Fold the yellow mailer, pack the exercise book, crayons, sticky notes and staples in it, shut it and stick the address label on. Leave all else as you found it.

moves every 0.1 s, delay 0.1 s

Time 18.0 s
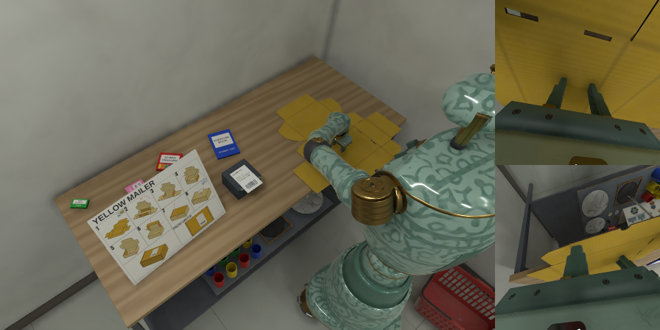C552 R665807495457583535424488436000e755730470 L607812514523595520435500576041e563732444

R488539490501500502500
R489532507
R486515517
R488496515
R494481509
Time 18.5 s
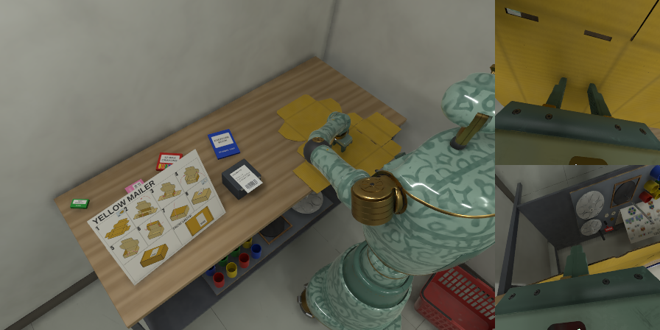C552 R657821494455581537424487436000e748747463 L607812514523595520435500576041e563732444

R496473506500500501500
R496472506
R494472506
R493473508
R491475512
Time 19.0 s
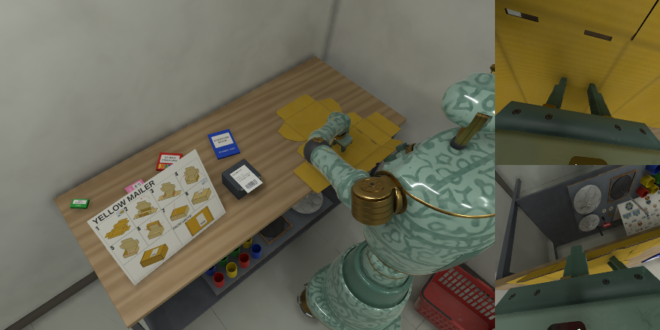C552 R655808496454581536424486436000e749743467 L607812514523595520435500576040e563732444

R488479516
R486482519
R484486520
R483491521
R482497523e483507513
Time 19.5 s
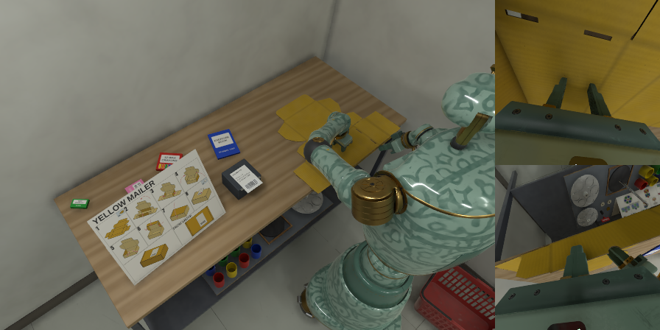C552 R648799504454581536424486436000e745743473 L607812514523595520435500576040e563732444

R482502523
R483506522
R486511519
R488513516
R493509511
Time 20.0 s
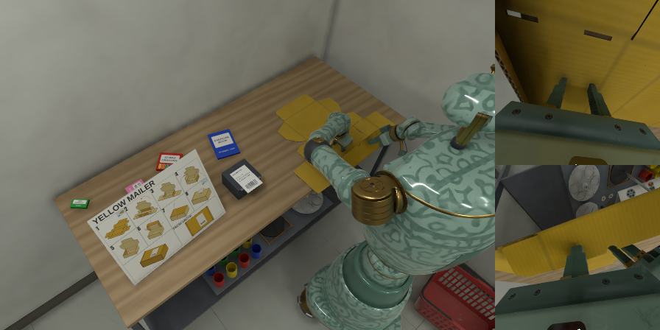C552 R640802514454581536424486436000e735748478 L607812514523595520435500576040e564732444

R497503505
R502497499
R507491493
R514488485
R521489478
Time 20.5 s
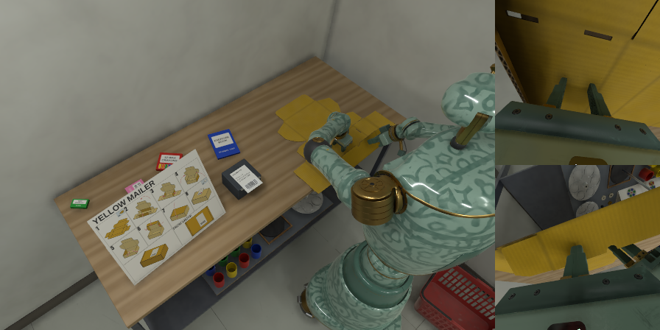C552 R641801513454581537424486436000e735748478 L607812514523595520435500576040e564732444

R532496475497499498500
R541502477494499495500
R543507490492498493500
R540510504490498492500
R532511513491499493500
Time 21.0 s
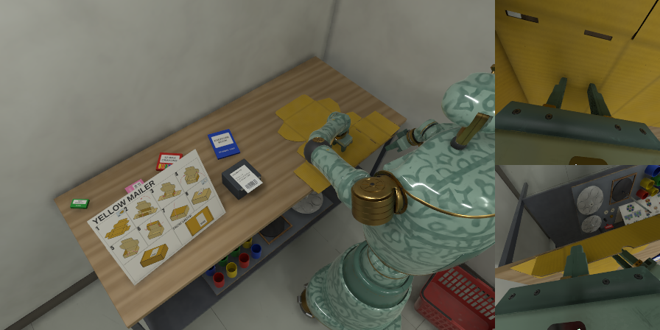C552 R659801505460587529425486436000e749735475 L607812514523595520435500576040e564732444

R522511516493499495500
R517511518495499496500
R515509520496499496500
R509503522
R502496523499500499500
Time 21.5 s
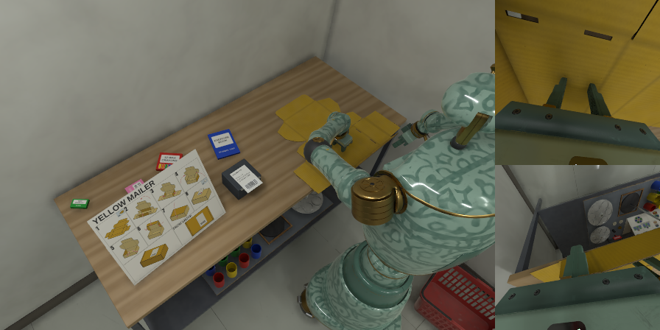C552 R670806514467593518425486436000e750729478 L607812514523595520435500576040e563732444

R495491522
R488489520
R482489516
R478489511
R475490504
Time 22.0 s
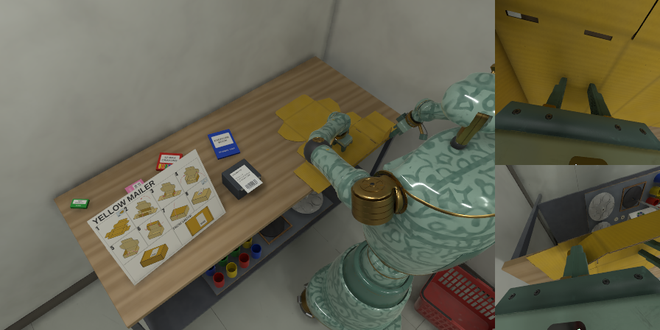C552 R664802525468593518424486436000e745732482 L607812514523595520435500576040e564732444

R475492499
R475494493
R476496488
R479500483
R482502480
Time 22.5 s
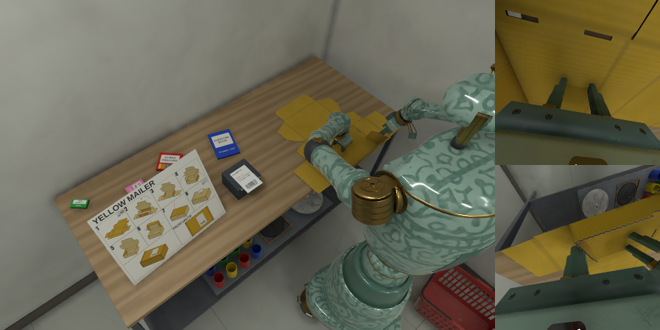C552 R651799522468593518424486436000e737738486 L607812514523595520435500576040e564732444

R488505477
R494507476
R498507481
R500504489
hold
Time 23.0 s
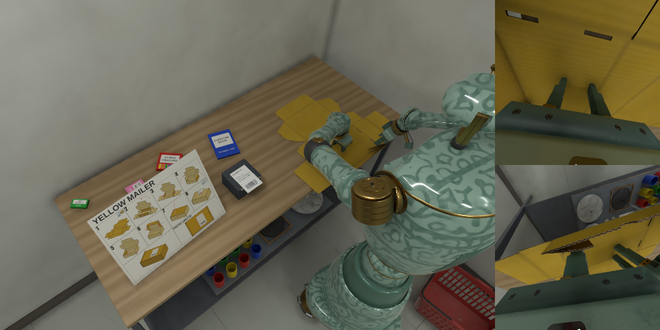C552 R647801511468593518424486436000e735742484 L607812514523595520435500576040e564732444

R500500499
hold
hold
hold
R503490513 L499502499
R505480524500498499510 L497498501
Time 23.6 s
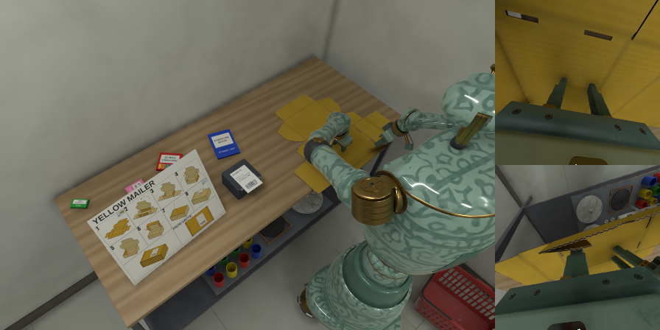C552 R647801510468593518424486436000e735742484 L607812514523595520435500576040e564732444

R499473519501488498509 L494492502500500500500
R490470506502477498506 L494484501
R486474497502471497500 L492472496500499499500
R486481494503469496509 L489461493500497498509
R486490494503469497500 L482457496501489493500
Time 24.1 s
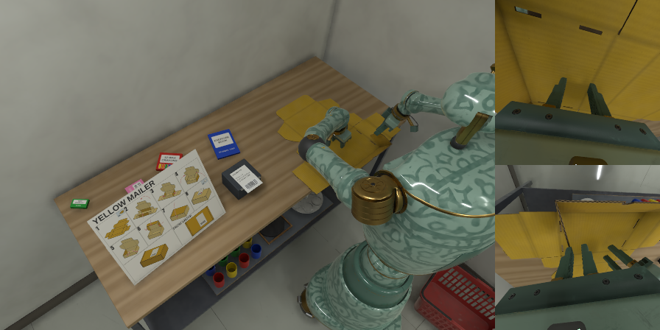C552 R644787516467594509450491414025e732736490 L604803514524595520434500576041e558728444

R485496494503469497508 L476459501501481487514
R485501493503469497500 L474466505501477483500
R485503493503469497508 L476474507502475482510e469494481
R486505493503469497500 L477481509502474482500
R486506493503468496507 L476485510502474482510
